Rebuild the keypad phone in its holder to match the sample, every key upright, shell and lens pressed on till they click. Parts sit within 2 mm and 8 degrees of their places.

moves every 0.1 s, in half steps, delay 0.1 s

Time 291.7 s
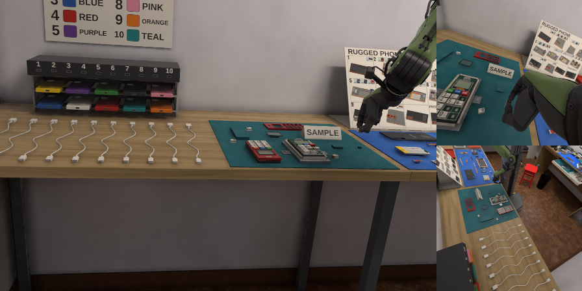C518 R599569512477597504514499599003t518533607i518559608m506544565r490542558e650486529

hold
R498498500
hold
hold
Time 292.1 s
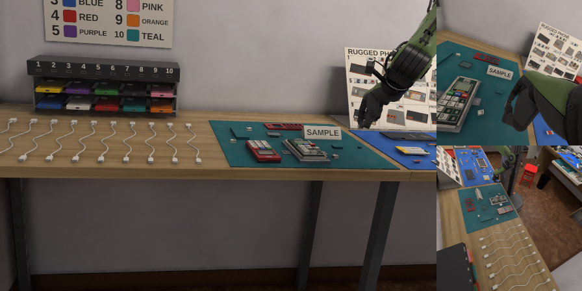C518 R599568512477597504514500599003t518533607i518559608m506544565r490542558e651485529

hold
R496500499498488498500
R490504500495476495500
R486506502493468495500
R483508504493466495500
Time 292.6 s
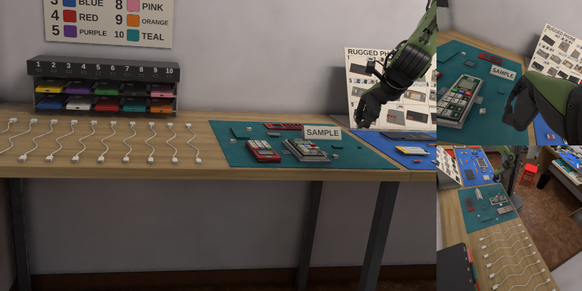C518 R598569512479598500506501600003t518533607i518559608m506544565r490542558e650483530

R483506504493464495500
R484506502495464493500
R486506502495464493500
R483504504495462493500
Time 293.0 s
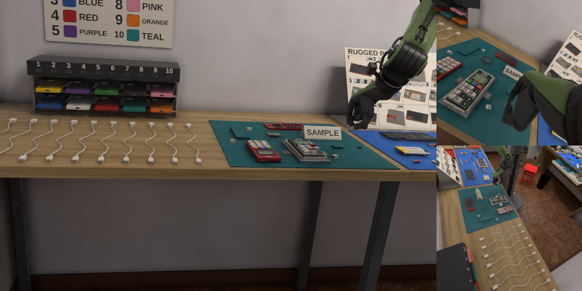C518 R595570512485598490480506598003t518533607i518559608m506544565r490542558e645476535

R483504504495462493500
R482506501495464493500
R482506499495464493500
R482506499497464493500
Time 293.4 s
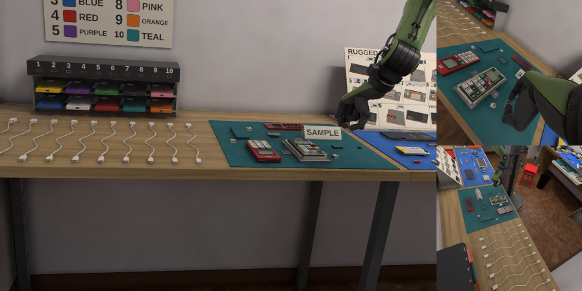C518 R591572513493598484454512588003t518533607i518559608m506544565r490542558e640470538

R480506497495464495500
R478506497495464495500
R478506497495464495500
R476508496494464497500
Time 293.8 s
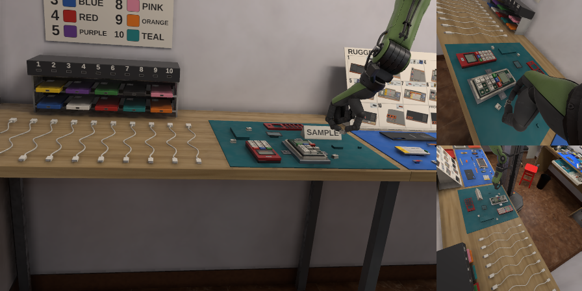C518 R587573512503598480432517572003t518533607i518559608m506544565r490542558e634465539

R477506494492464499500
R477506494490464499500
R480508497490464499500
R482508499490464500500
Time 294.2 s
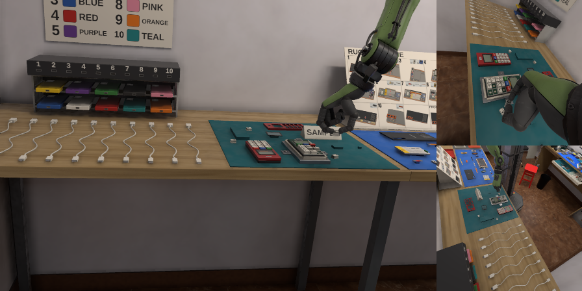C518 R583575512510597476416521550003t518533607i518559608m506544565r490542558e629462540

R484508502488466502500
R485508506485466504500
R489508508483468506500
R489508508482470510500
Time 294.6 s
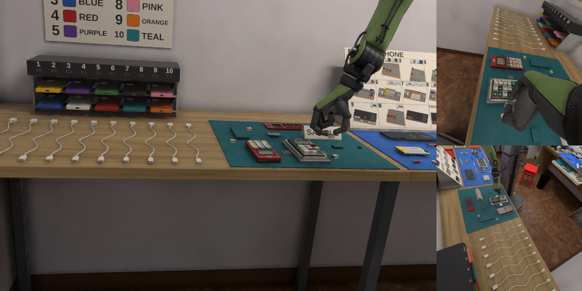C518 R579576512516594471406524524003t518533607i518559608m506544565r490542558e627462540

R487508508480474515500
R487508508479476519500
R483508506478480523500
R481510505480486527500
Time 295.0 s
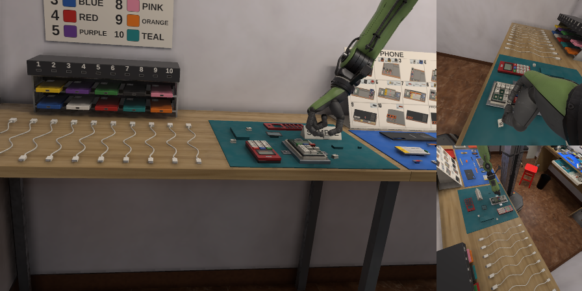C518 R576578514514591461401515501003t518533607i518559608m506544565r490542558e631468538

R481512505481490530500
R483512504483492532500
R484512502485494532500
R486510500490496527500
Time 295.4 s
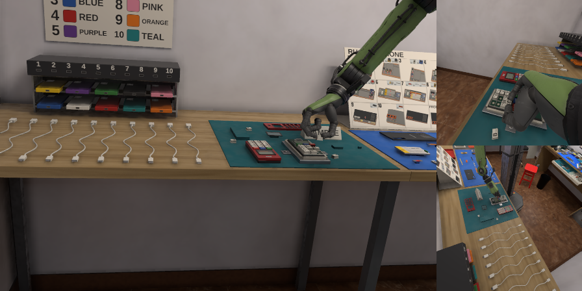C518 R572580514499586449401493491003t518533607i518559608m506544565r490542558e635481532

R492506499494500515500
hold
R500500500
R500498500502500500500
